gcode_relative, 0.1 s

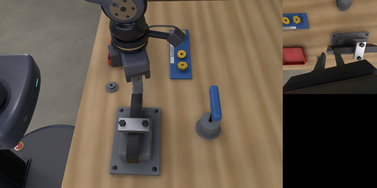R 479 -12 104, 0 0 -100, 19 -98 0, 30. Base. Camera 516 -365 559, -5 57 -82, 100 0 -6

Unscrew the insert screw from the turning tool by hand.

G91 G1 X-0.2 Y-0.2 Z-3.5 A0.0 B0.0 C0.0 S18.2
